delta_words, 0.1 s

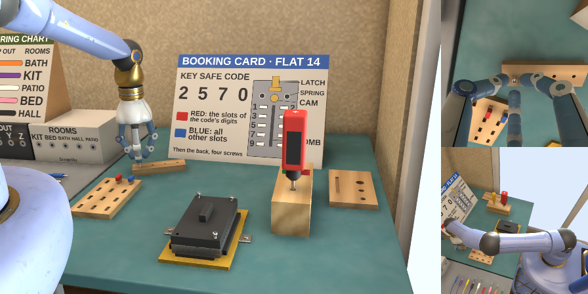R -224 387 969, 0 100 0, 94 0 -33, 17, tips 0 -17 146, 15 8 146, -14 8 147. Base. Camera 1197, -1 36 93, 100 4 0

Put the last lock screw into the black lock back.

R down 11 tipaway 0 open 1t500501500i500500500m500500500
